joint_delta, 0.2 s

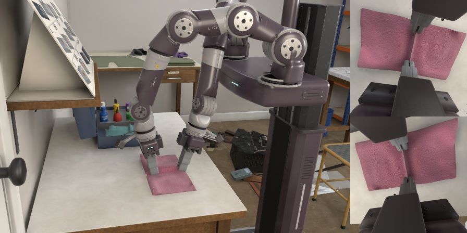R joints -55 38 73 47 -52 17 103, 336 118 19, 30 2 -95, 4 -100 -1, 2. L joints -9 64 22 76 5 30 -172, 435 121 18, -20 -1 -98, -5 100 0, 2. Torso joints 791. Base. Camera 612 1099 574, -23 -91 -35, -97 23 3

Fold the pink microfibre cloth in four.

R499471501525509503491498 L499475502519500504501499 B500500500
